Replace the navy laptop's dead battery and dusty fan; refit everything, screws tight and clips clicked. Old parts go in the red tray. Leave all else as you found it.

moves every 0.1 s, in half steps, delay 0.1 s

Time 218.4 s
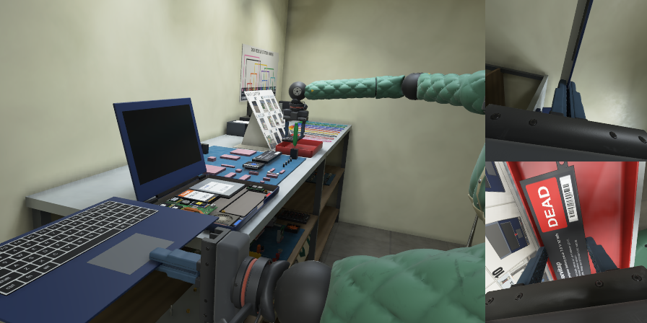C514 R565569680500600500593500464063e685500641 L473562362407500537500400500003e602499264

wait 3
R500496498
hold
R500494498
hold
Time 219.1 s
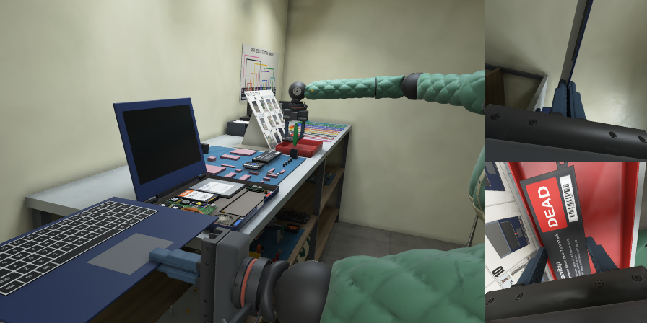C514 R565569680500600500593500464063e685500641 L473562362407500537500400500003e602499264

hold
R502496498
R502508498
R502528498
R502542498
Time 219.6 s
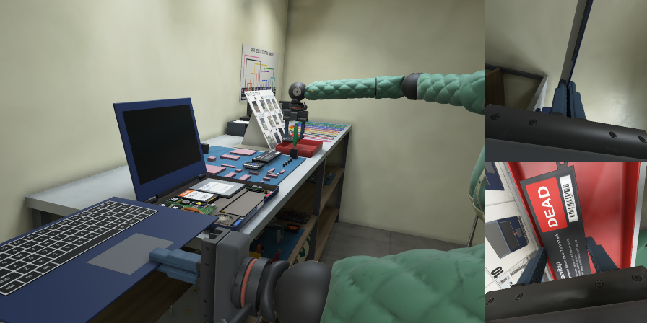C514 R565571679500600500593500464063e685500641 L473562362407500537500400500003e602499264

R502544500
R502538500
R502528498
R502516498500500500510
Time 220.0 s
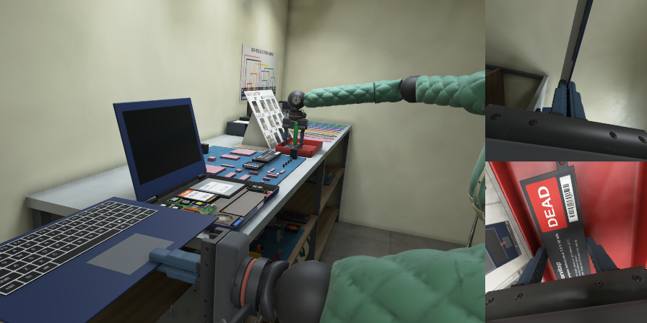C514 R564580680500600500593500464063e683503640 L473562362407500537500400500003e602499264

R502506498500500500507
hold
hold
hold
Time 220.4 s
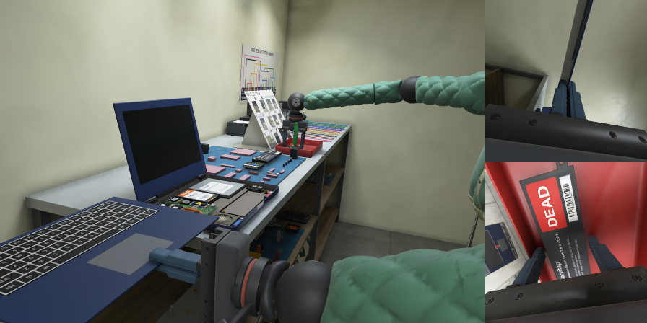C514 R565582679500600500593500464070e683504640 L473562362407500537500400500003e602499264

hold
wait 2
R502478500
R502460500
R502448500
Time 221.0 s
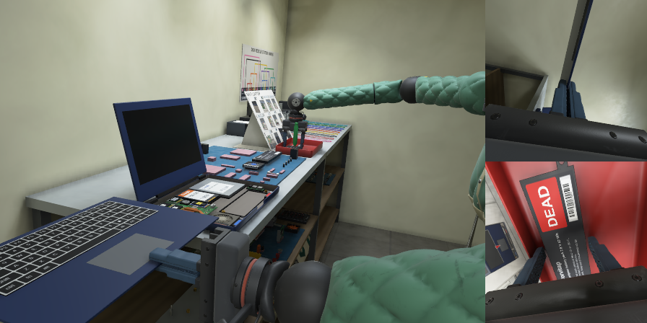C514 R565581679500600500593500464070e683504640 L473562362407500537500400500003e602499264

R501446494500500500484
R492434474500498500500e490478498
R482426450500494500461
R474416426500490500500
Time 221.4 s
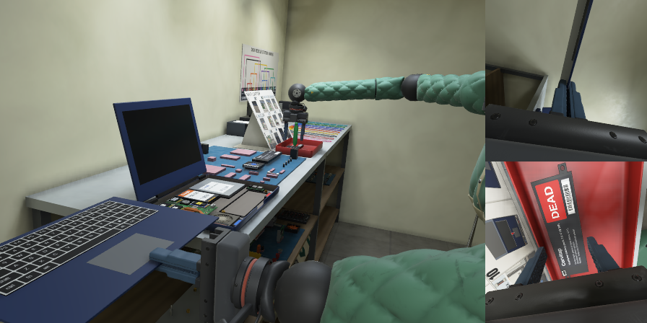C514 R564570678500600500593500464056e685501641 L473562362407500537500400500003e602499264

R470414414500488500482
R468410407500488500500
R468414405500488500500
R465424398500488500500e460472495
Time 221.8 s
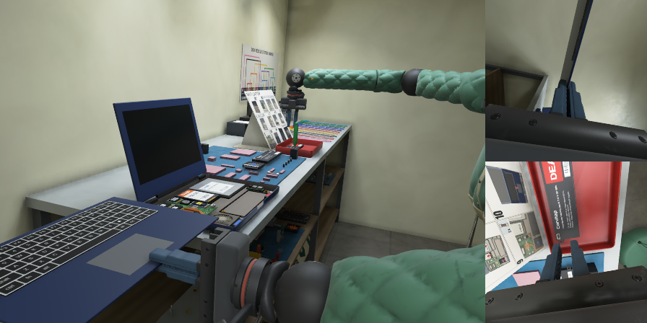C514 R558552661500600500596500471016e683496640 L473562362407500537500400500003e602499264

R462438394498486500500e452474494
R461458388498486500500e448480493
R458476381498488500500
R457490377500488500500
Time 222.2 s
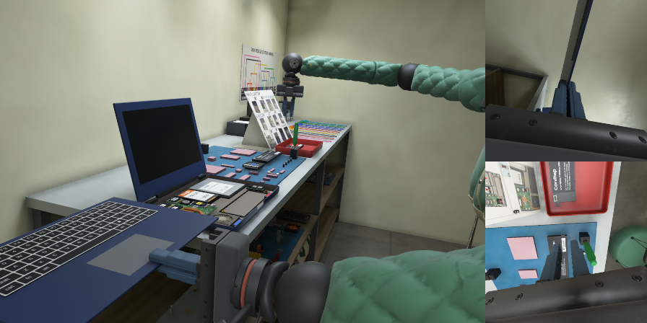C514 R549540639500600500598500481016e676491639 L473562362407500537500400500003e602499264

R457500377500488500500
R458506379498488500500e427492485
R458510379498488500500
R458514379500488500500
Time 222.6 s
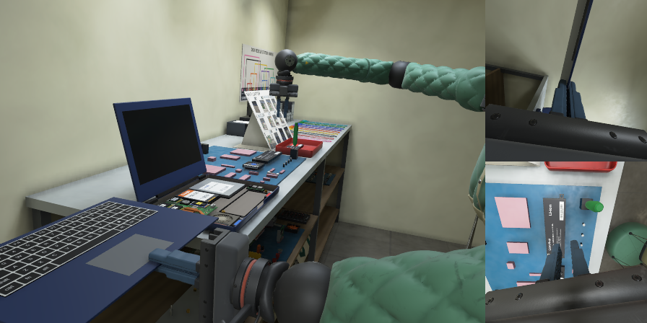C514 R540539614500600500599500489016e664489637 L473562362407500537500400500003e602499264

R460518381500488502500
R460520381498488502500e417504475
R458522379498486500500e410502470
R458522381500488500500e407502465
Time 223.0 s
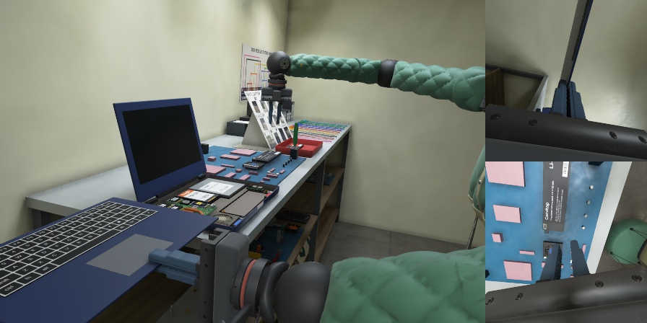C514 R531543588500600500600500498016e649489633 L473562362407500537500400500003e602499264

R458522381500488500500e407502461
R458520379498488502500
R458520379498488502500
R459518383500488500500
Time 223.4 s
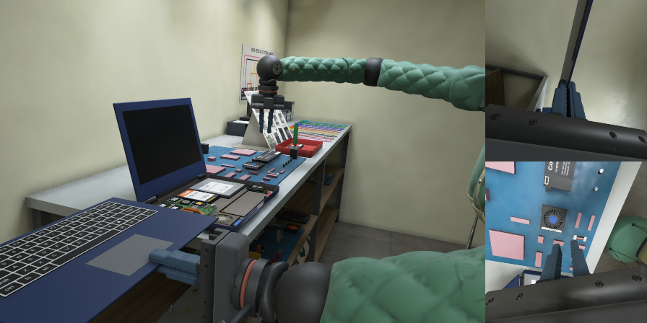C514 R521548563500600500600500507016e631489626 L473562362407500537500400500003e602499264

R460520381500486500500e401506440
R460522381500488502500e402506434
R458520379500488502500
R458520379500488500500
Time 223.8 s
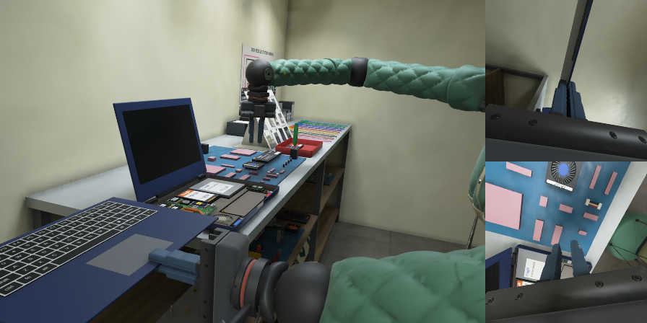C514 R512553538500600500599500516016e613490615 L473562362407500537500400500003e602499264

R458518379498488500500
R458522379498488502500
R458522381500488502500e412516410
R458520379500486502500e415512404
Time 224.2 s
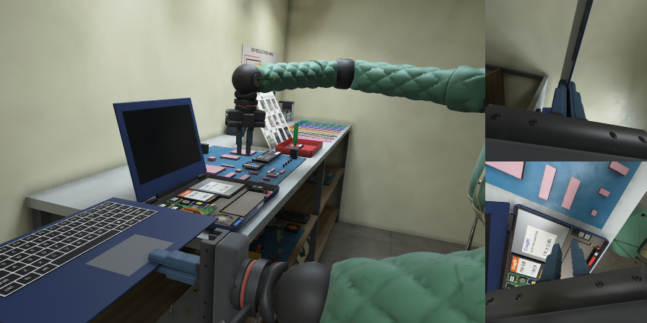C514 R503558513501600500597499524016e595493600 L473562362407500537500400500003e603499264

R460518381500488502500
R458520379500488502500
R457518377500488502500
R459520383500488500500
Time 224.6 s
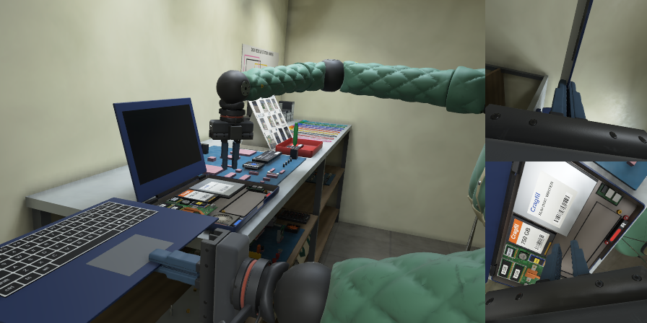C514 R493563487500600500594500533016e578495581 L473562362407500537500400500003e603499264

R460522381500488500500
R460518390500488502500
R466514403500490502500
R475510425500492502500
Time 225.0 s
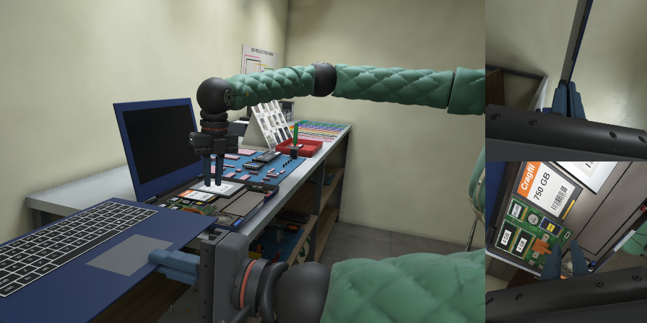C514 R484568463501600500591499541016e566499559 L473562362407500537500400500003e603499264

R484506453500494502500
R492502476
hold
hold
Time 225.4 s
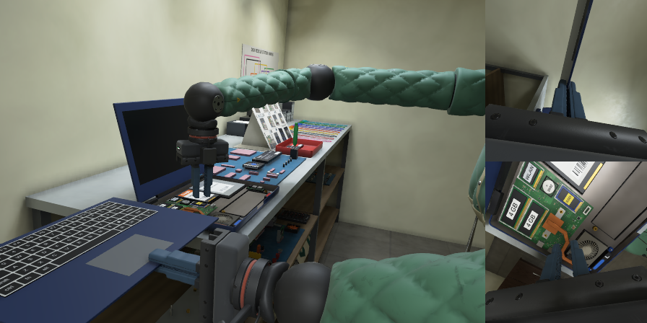C514 R480570451500600501589499545016e562501548 L473562362407500537500400500003e603499264

hold
hold
hold
R504496503
hold
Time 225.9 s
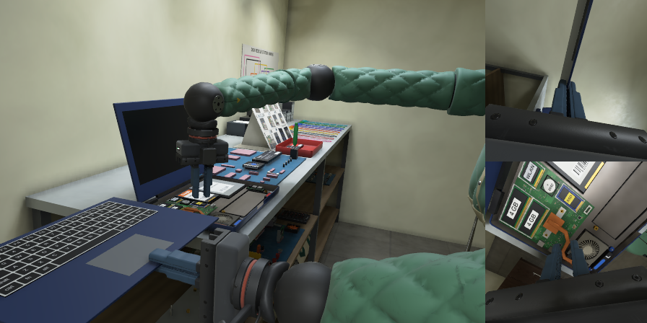C514 R480570451500600500589500545016e562501547 L473562362407500537500400500003e603499264

R503496505
R504496503
hold
hold
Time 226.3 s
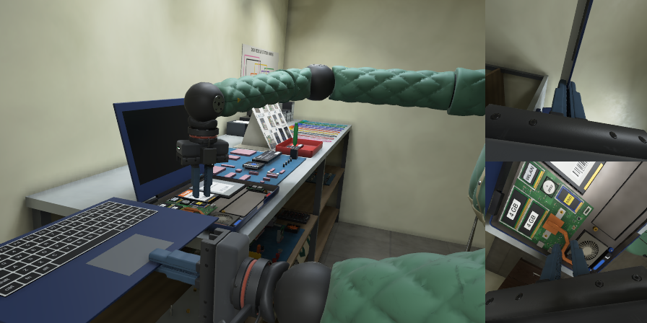C514 R480570452500600500589500545016e562501548 L473562362407500537500400500003e603499264

R504514501 Le481498505
R504532499
R504540499
R504538501
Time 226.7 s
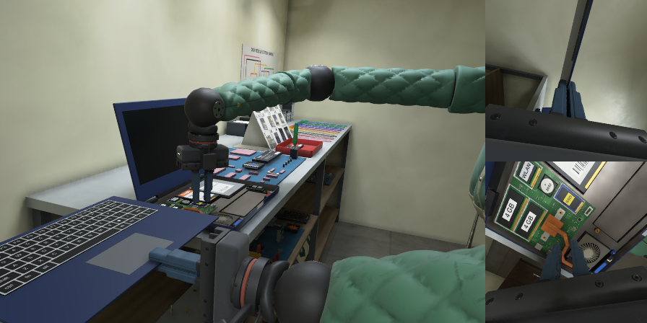C514 R480573452500600500589500545016e562501548 L473562362407500537500400500003e602498264

R504526503
R504518501
R504512501
hold
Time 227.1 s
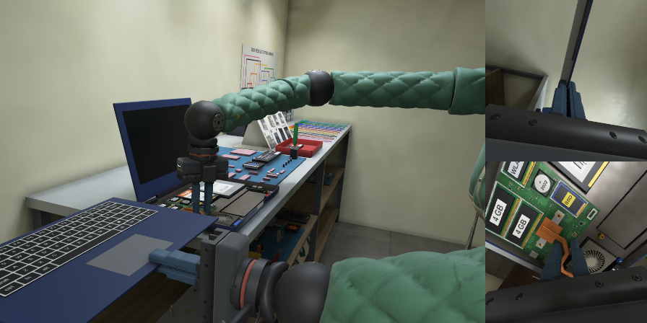C514 R480580452500600500589500545016e562505547 L473562362407500537500400500003e602498264

hold
R502496500498500500484
hold
hold
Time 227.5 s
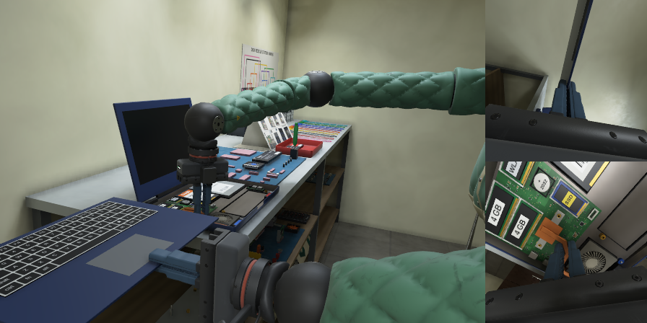C514 R480581451500600500589500545008e562506547 L473562362407500537500400500003e602498264

hold
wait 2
R504480503
R504460503
R505438507
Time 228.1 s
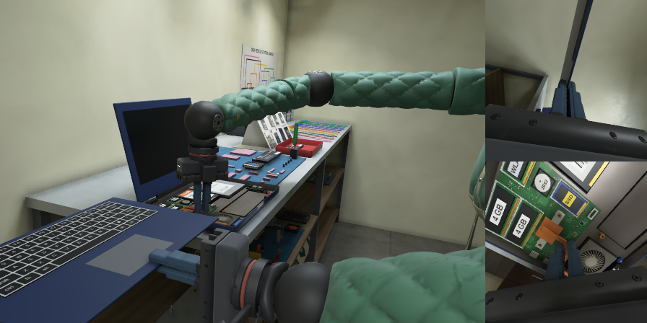C514 R480579452500600500589500545007e562506548 L473562362407500537500400500003e602498264

R509430520
R522444559
R538472598
R544490621
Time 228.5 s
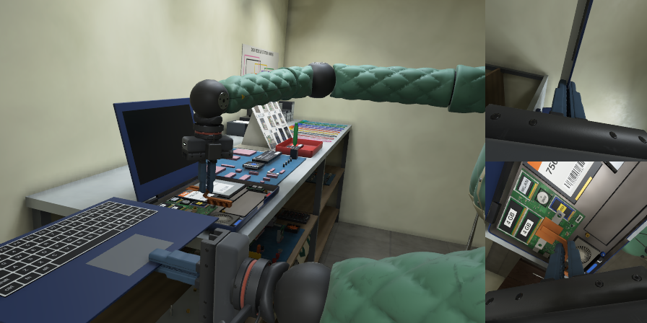C514 R483568459500600500589500545007e564499553 L473562362407500537500400500003e602498264

R545494626
R546496622
R545496624
R546496622
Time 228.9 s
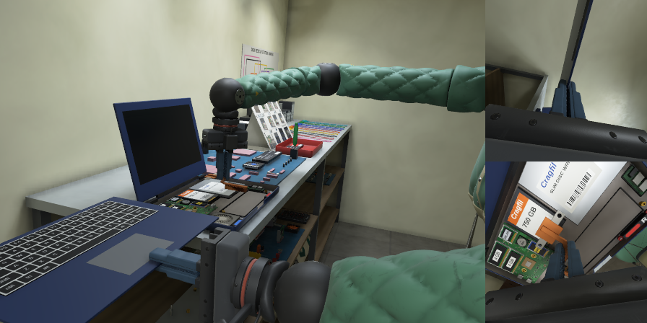C514 R492567484500600499589500545007e575498576 L473562362407500537500400500003e602498264

R547496624e561496582
R547496624
R545494624
R546494622
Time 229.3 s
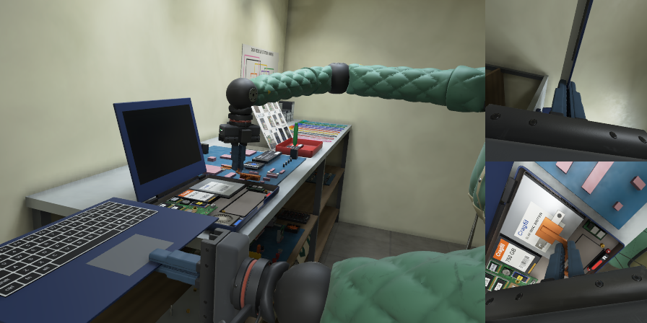C514 R500567507500600500589500545007e590497596 L473562362407500537500400500003e602498264

R543496623
R535496624
R520496627e562498549
R496498627 Le485502505
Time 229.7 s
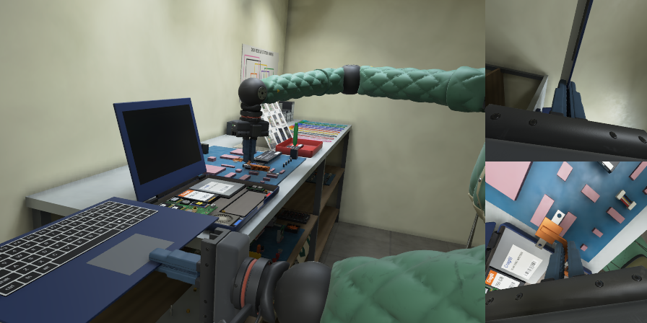C514 R509567535500600499589500545007e606497611 L473562362407500537500400500003e602498264

R471498621
R449498615
R438502613
R432498608502500502500
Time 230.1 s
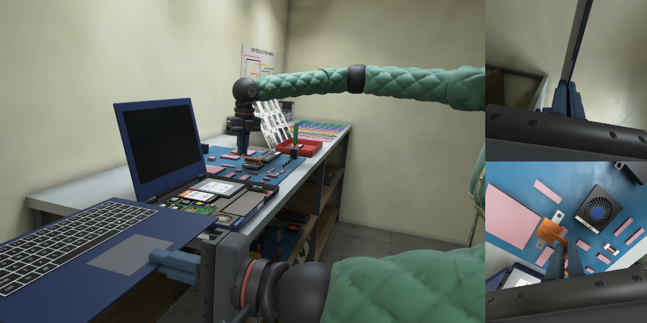C514 R502567560501600499589500545007e614496617 L473562362407500537500400500003e602498264

R433498606
R435498602
R444500590
R458498568
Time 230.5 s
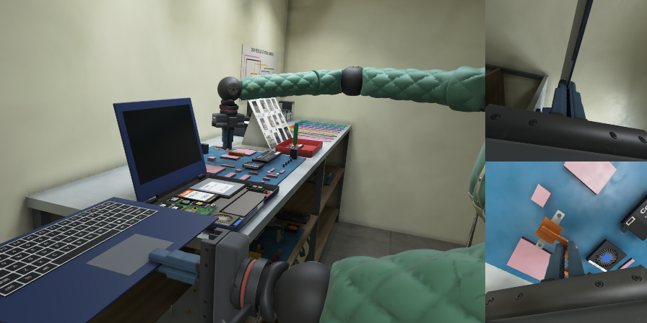C514 R488568582500600499589500545007e611498615 L473562362407500537500400500003e602498264

R472496546
R486494524
R497496508
hold
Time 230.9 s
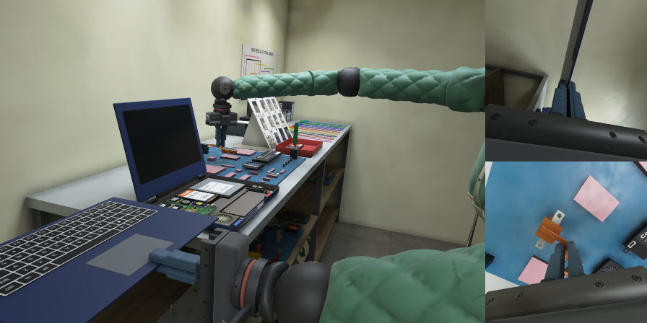C514 R482568590500600500589500545007e607499612 L473562362407500537500400500003e602498264

hold
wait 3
R502498498
hold
hold
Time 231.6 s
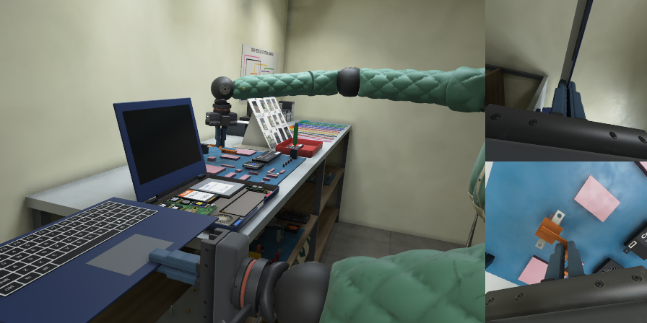C514 R482568590500600500589500545007e607499612 L473562362407500537500400500003e602498264

hold
R504514503
R504534503
R504544501
R502538500
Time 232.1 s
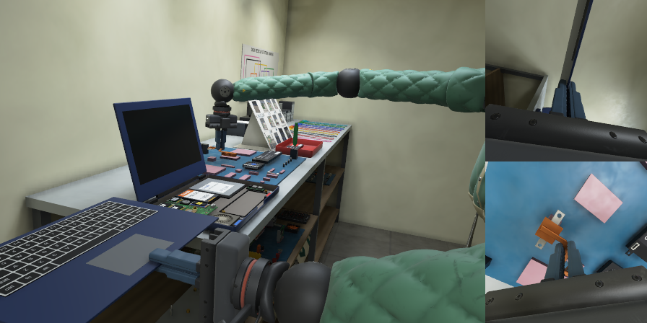C514 R482571590500600500589500545007e607501612 L473562362407500537500400500003e602498264

R502528500
R502520500500500500510
R504510501500500500509
hold
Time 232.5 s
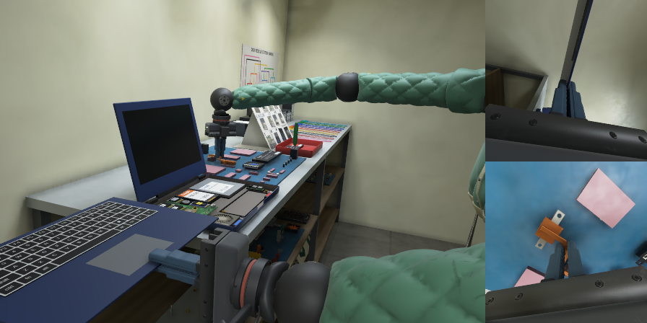C514 R482578590500600500589500545008e606505611 L473562362407500537500400500003e602498264

hold
hold
hold
R502480500
R505462497500498500510
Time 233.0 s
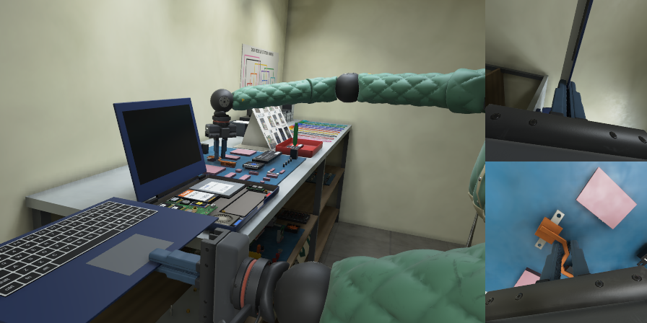C514 R482579590500600500589500545016e607505611 L473562362407500537500400500003e602498264

R516452478500496500500
R532456455500492500523e505480505
R551468428500488500500e514484511
R565480408500486500522e514490511
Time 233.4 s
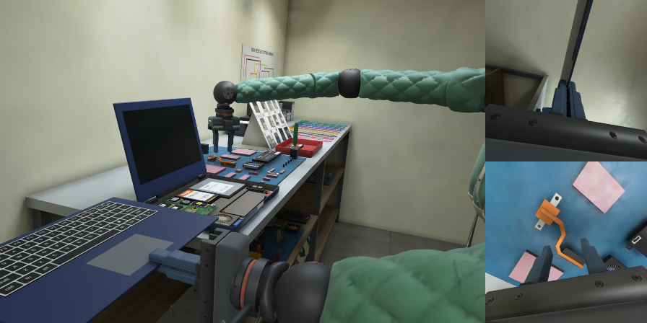C514 R486570583500600500587500549047e609501613 L473562362407500537500400500003e602498264

R571488397498484500500e511494508
R569490394498482500508
R569490394498482500500
R568490392500484500500
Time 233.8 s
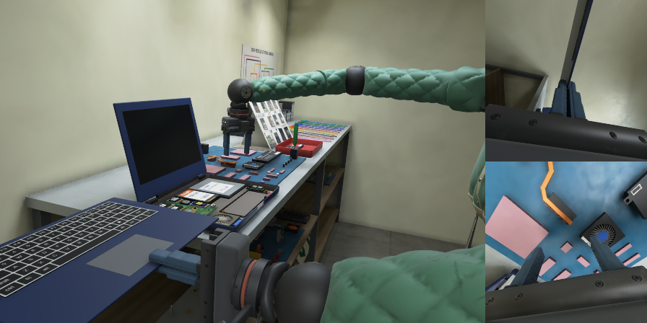C514 R500568562499600500581500559076e614498617 L473562362407500537500400500003e602498264

R558492386500482498500
R541494381498482498500
R518496375498482500500e442502457
R500500374498482500500e430502445
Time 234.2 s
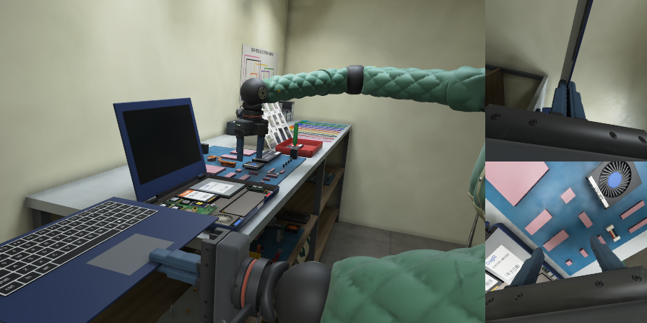C514 R510567538500600500573500568076e612497615 L473562362407500537500400500003e602498264

R487502374500482500500e420504433
R481504379500484500500e419510427
R477498378500484500500e418508421
R477502376498482500500e419512415
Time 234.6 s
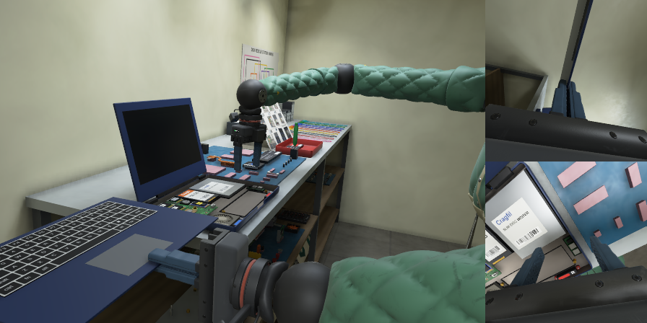C514 R506568512500600500564500577076e598497604 L473562362407500537500400500003e602498264

R477502374498482500500
R479504379500484500500
R477500376500484502500
R477502378500482502500
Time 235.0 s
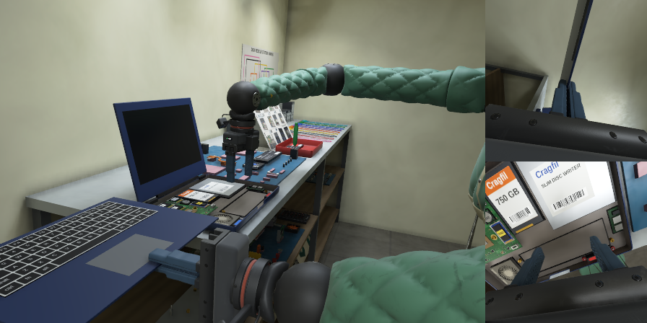C514 R501569487501600500554499584076e582498586 L473562362407500537500400500003e602498264

R477502376500482502500
R477500376500482500500
R481500389498484500500
R483500402498486502500
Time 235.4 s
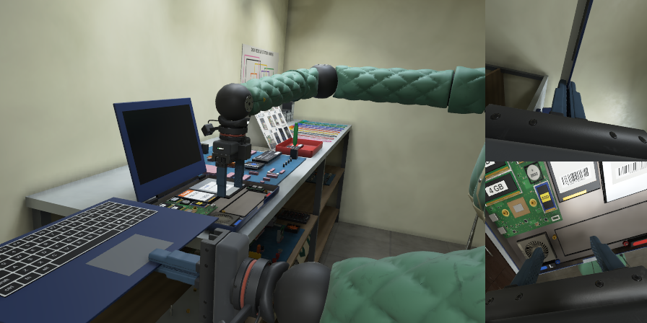C514 R496570464501600500544499590076e570500566 L473562362407500537500400500003e602498264

R486500427500490502500
R492498450500494502500e478502441
R498498475
hold
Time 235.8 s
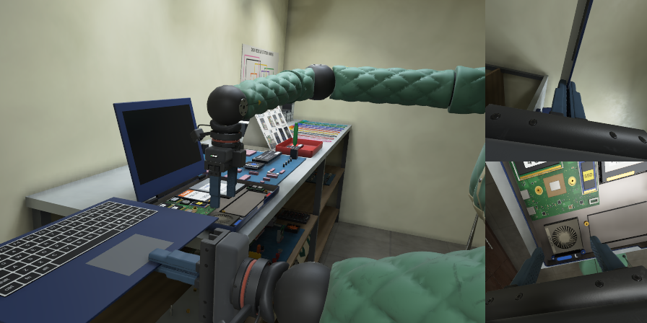C514 R493571447500600500537500593076e563501552 L473562362407500537500400500003e602498264

hold
hold
hold
hold
R504514501
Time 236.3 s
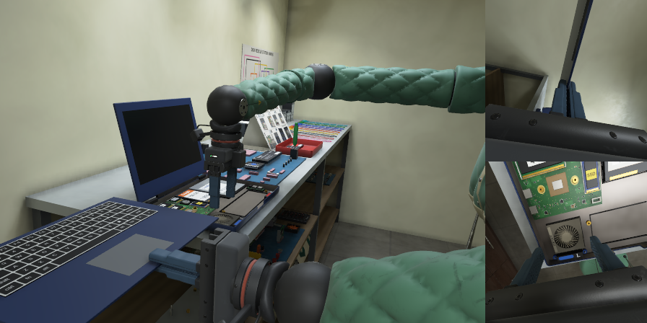C514 R493571446500600500537500593076e563500551 L473562362407500537500400500003e602498264

R504534501
R504542501
R502536502
R502528502
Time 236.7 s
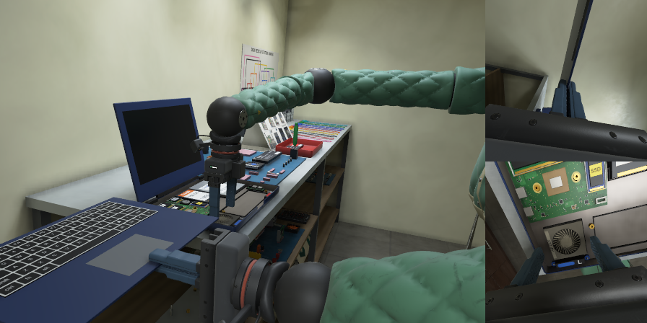C514 R493578446500600500537500593076e563504551 L473562362407500537500400500003e602498264

R504520501
R504510501
hold
hold
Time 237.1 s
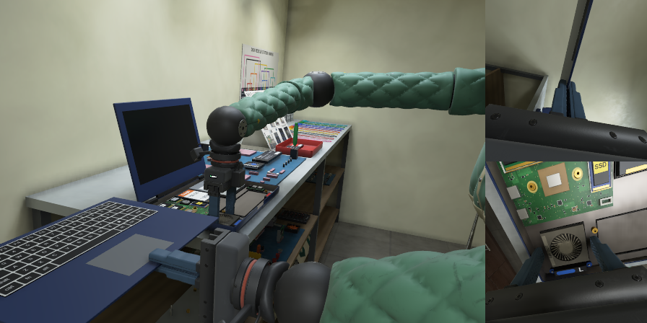C514 R493582446500600500537500593076e563506551 L473562362407500537500400500003e602498264

R502496500500500500460
R502496500500500500460
R502496500500500500460
R502496500500500500490
R502496500500500500490
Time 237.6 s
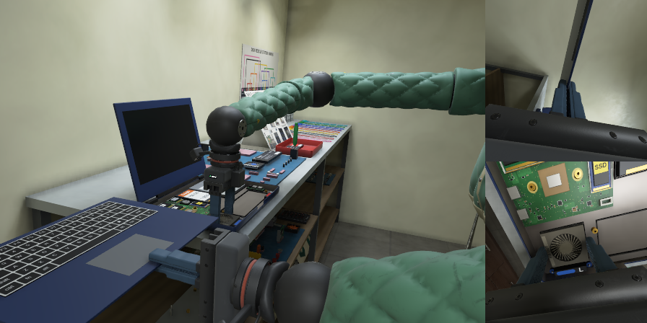C514 R493582446500600500537500593063e563506550 L473562362407500537500400500003e602498264

R504496501500500500490
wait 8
R502496502
hold
hold
hold
R504478501
R504458503
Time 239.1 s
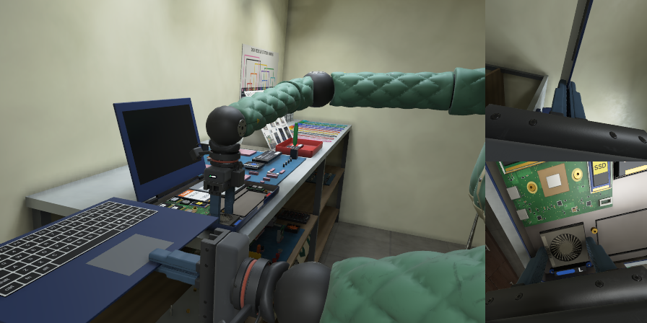C514 R493582446500600500537500593063e563506550 L473562362407500537500400500003e602498264

R506436511500504502500
R514428527500510500500
R527438566500524500500
R541460603500538500500
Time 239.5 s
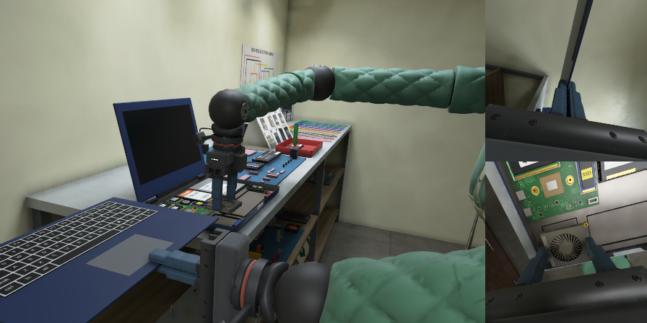C514 R494571449500600500540500592063e564500554 L473562362407500537500400500003e602498264

R549472624500544500500
R551476625500546498500
R550476622500548498500
R550476622500548498500
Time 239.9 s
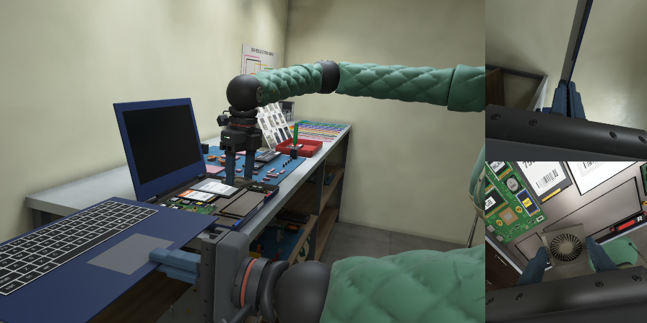C514 R503564472499600500565501576063e575496576 L473562362407500537500400500003e602498264

R549474624500546498500e569484591
R551474627500548500500
R551474625500548500500
R551474627500548498500
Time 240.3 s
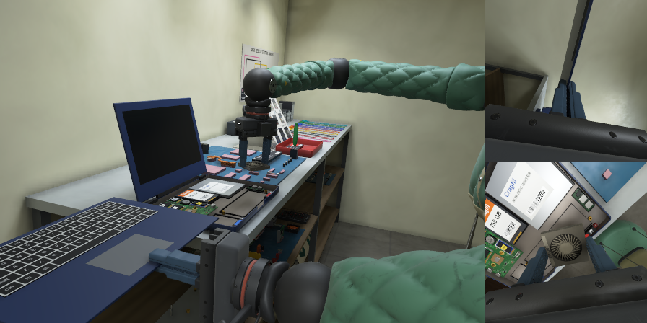C514 R512559497500600500587501550063e591492596 L473562362407500537500400500003e602498264

R549474624500546498500
R549474624500546500500e587490570
R551474625500548500500e590486564
R551472625500548498500e593490561
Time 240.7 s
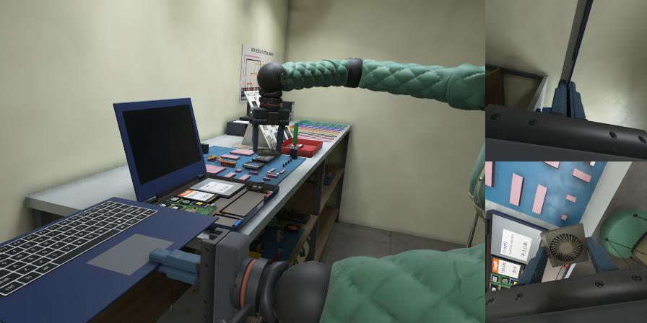C514 R523555522500600500598500518063e610490614 L473562362407500537500400500003e602498264

R550474622500546498500e592494555
R548474622502546500500
R549476626502546500500
R551474627500548500500
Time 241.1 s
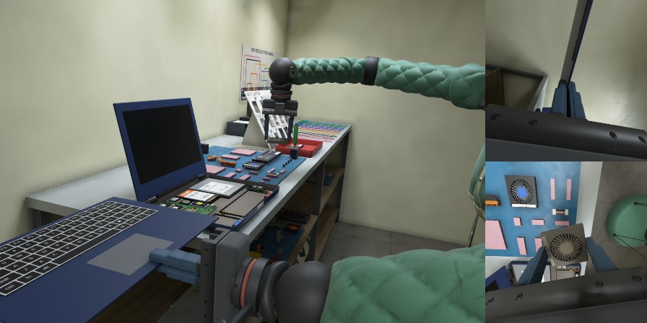C514 R533550548500600500599500485063e632488627 L473562362407500537500400500003e602498264

R550472622500546500500e591498534
R551472625500548498500e590496530
R551474625500546498500e589498526
R549476624500546500500e584502521
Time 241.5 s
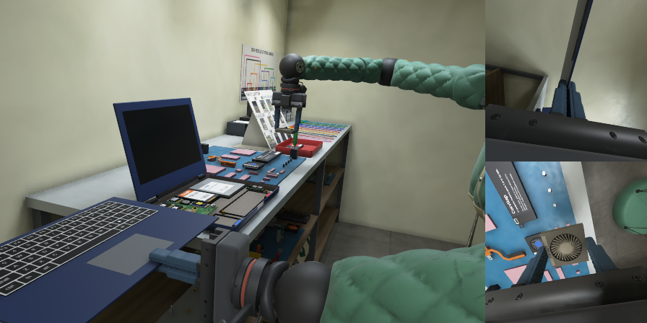C514 R543545574500600500588500452063e654488635 L473562362407500537500400500003e602498264

R549476626502548500500e578502516
R549476624502548500500
R552482623500546500500
R551484625500546500500
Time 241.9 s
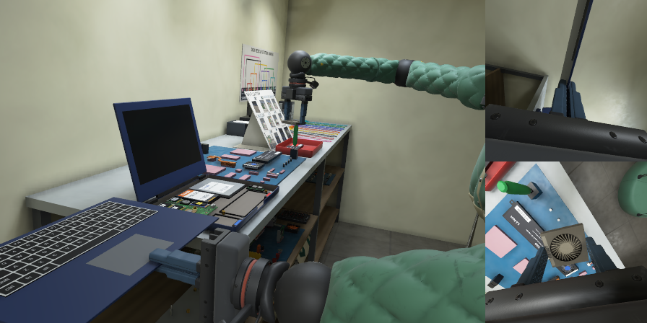C514 R553540599500600500567500426063e673488639 L473562362407500537500400500003e602498264

R551492625500546498500e562506505
R549496624502546500500e554506503 Le489504504
R549508624502548500500e550514503
R548522618502548500500e542514501
